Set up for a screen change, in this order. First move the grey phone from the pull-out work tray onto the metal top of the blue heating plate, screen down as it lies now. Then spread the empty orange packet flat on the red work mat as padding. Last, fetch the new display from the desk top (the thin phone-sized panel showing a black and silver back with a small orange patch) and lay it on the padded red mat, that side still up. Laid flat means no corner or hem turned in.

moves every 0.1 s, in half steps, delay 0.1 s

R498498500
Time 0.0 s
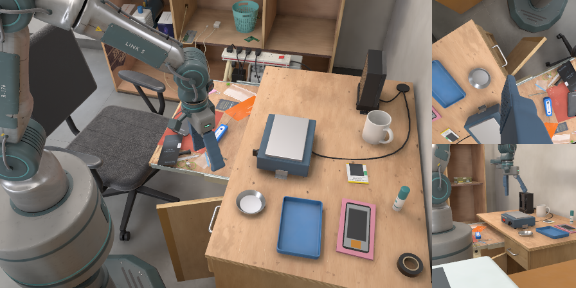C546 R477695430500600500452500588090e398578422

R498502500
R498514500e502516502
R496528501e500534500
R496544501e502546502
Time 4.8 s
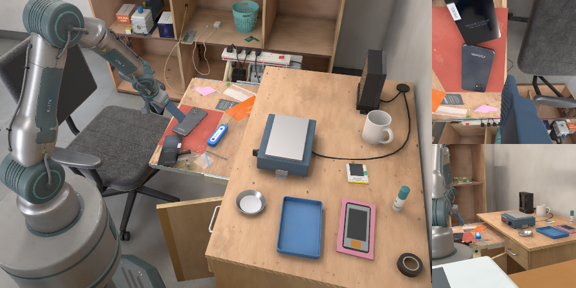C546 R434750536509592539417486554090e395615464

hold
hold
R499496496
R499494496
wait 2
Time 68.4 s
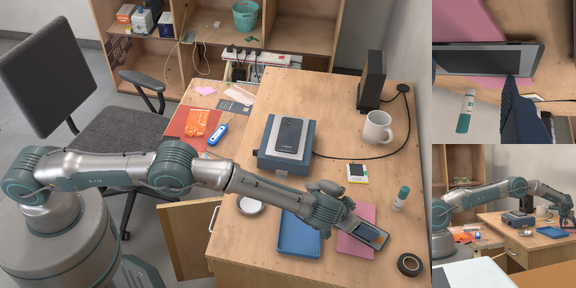C546 R586753415554571544449487585083e461676403

R495482505501528506500
R495488505501534506500
R497492505502536508500
R495492507502536508500
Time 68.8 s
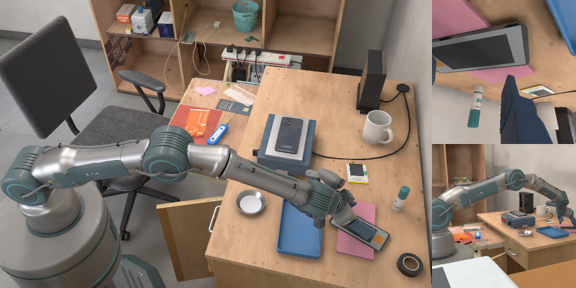C546 R586750416560573533468484593083e459667407

R495494505502536508500
R495494503502536508500
R495494505502536508500
R495492505501536506500
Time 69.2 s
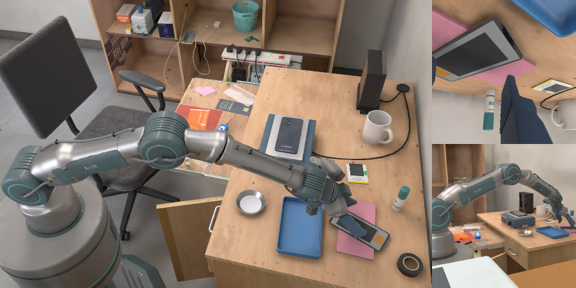C546 R585750417562576519495480598083e457662413

R495492505501536506500
R495492503502536508500
R495492505502536508500
R495492503502536508500
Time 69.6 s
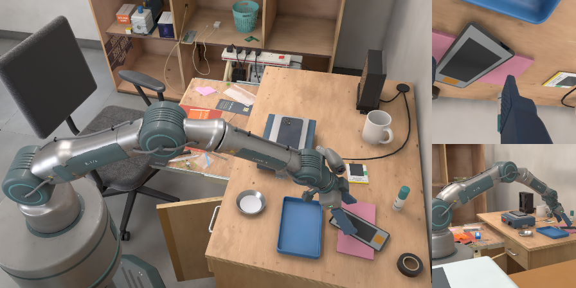C546 R585748418561579504520479596083e457661418

R493494504501538506500
R493494504501538506500
R493492506501536506500
R495490505501534506500
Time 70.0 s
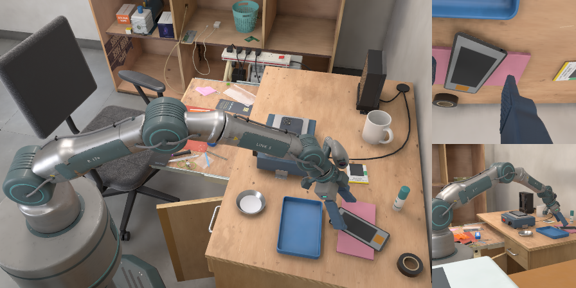C546 R584748419556582490545479587083e458663423

R495492503501532506500
R493496504501524504500
R495496503500516502500
R496496501500508502500
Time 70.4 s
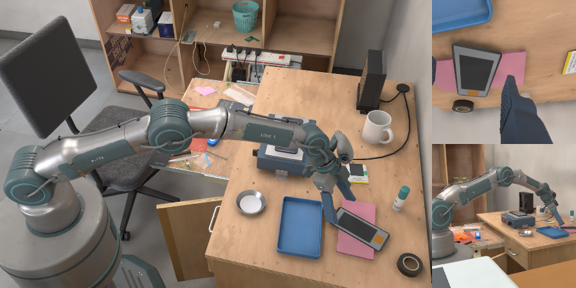C546 R584747420550584480562480576083e459668426

hold
R496496501
hold
R496496501
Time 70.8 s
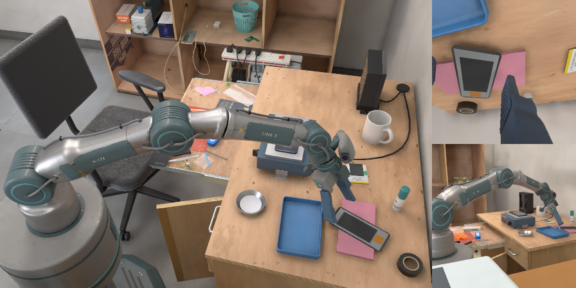C546 R584747420549585479564481574083e460669427

R499500496
R504506491
R509514484500498500500
R512520479
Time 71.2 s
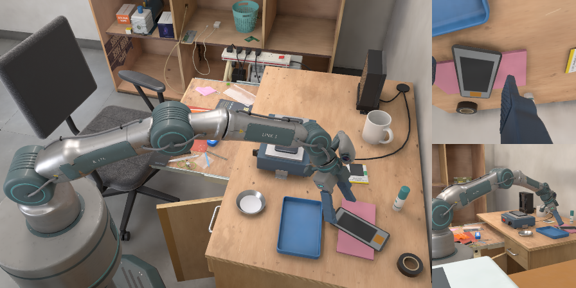C546 R585748419549585480564481574083e461672426

R510522479
R505522487
R501518494
R498516498
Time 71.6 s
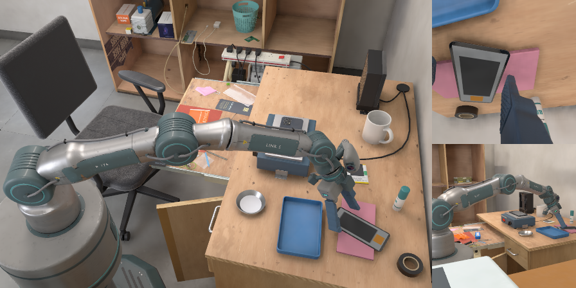C546 R587753415549585480564481575083e462678424

R498508498
R496504501
R496500501
hold
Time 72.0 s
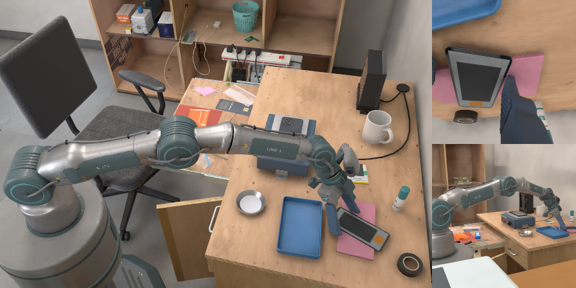C546 R587756415549585480564481575083e463679424

hold
R496498501500498500481
hold
hold
hold
